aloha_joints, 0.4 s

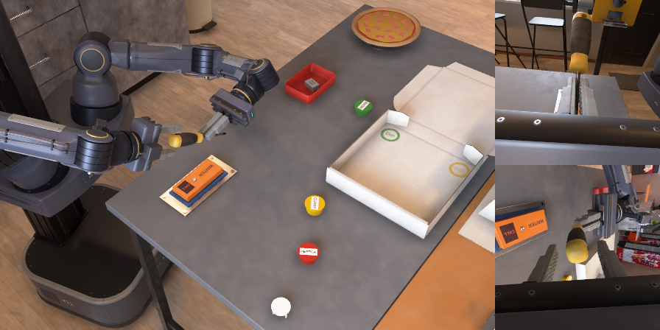R joints 36 20 44 97 27 51 4, 499 -100 212, 26 81 -53, 16 50 85, 54. L joints 30 90 102 67 141 -83 -65, 535 3 153, -30 -93 -21, -95 31 0, 5. Torso joints 412. Camera 1039 -834 1085, -29 61 -74, 92 39 -4
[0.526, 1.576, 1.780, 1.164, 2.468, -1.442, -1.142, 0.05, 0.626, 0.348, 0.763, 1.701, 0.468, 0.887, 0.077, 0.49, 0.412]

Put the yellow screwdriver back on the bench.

[0.519, 1.518, 1.638, 1.286, 2.271, -1.009, -0.846, 0.00, 0.747, 0.245, 0.759, 1.646, 0.526, 1.085, 0.033, 0.49, 0.412]
